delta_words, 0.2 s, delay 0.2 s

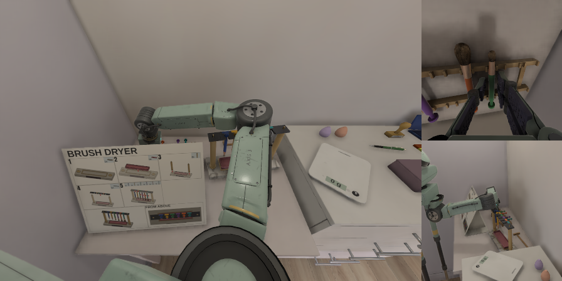R -289 532 458, -26 94 21, -96 -24 -12, 22. Base. Camera 563, 0 71 71, 100 0 0

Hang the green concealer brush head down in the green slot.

R down 1 tipaway 0 close 16 B500500500
